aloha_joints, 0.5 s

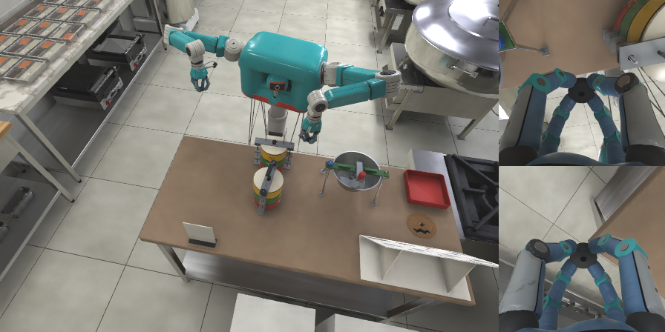R joints 73 89 -43 130 115 -102 55, 314 -326 265, 1 -1 -100, 99 12 1, 21, tips 0 -16 123, 18 0 122, 0 18 122, -16 0 123. L joints 113 77 -97 117 -66 81 13, 393 275 241, 1 1 -100, 72 -69 0, 21, tips 0 17 123, 17 0 123, 0 -18 123, -17 0 123. Torso joints 505. Base. Camera 1275 384 1201, -53 -24 -81, -42 91 0
[1.968, 1.346, -1.698, 2.039, -1.154, 1.418, 0.231, 0.17, 0.000, 0.017, 0.123, 0.017, 0.000, 0.123, 0.000, -0.018, 0.123, -0.017, 0.000, 0.123, 1.275, 1.558, -0.746, 2.262, 2.001, -1.777, 0.963, 0.16, 0.000, -0.016, 0.123, 0.018, 0.000, 0.122, 0.000, 0.018, 0.122, -0.016, 0.000, 0.123, 0.505, 0.000, 0.000, 0.000]

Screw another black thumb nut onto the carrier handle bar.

[1.975, 1.127, -1.708, 1.962, -1.147, 1.335, 0.558, 0.05, 0.000, 0.006, 0.117, 0.002, 0.001, 0.116, 0.000, -0.001, 0.114, -0.002, 0.001, 0.116, 1.489, 1.106, -0.950, 2.118, 1.882, -1.776, 0.966, 0.05, 0.000, -0.005, 0.117, 0.002, -0.002, 0.115, -0.002, 0.004, 0.115, 0.000, -0.002, 0.114, 0.506, 0.000, 0.000, 0.000]
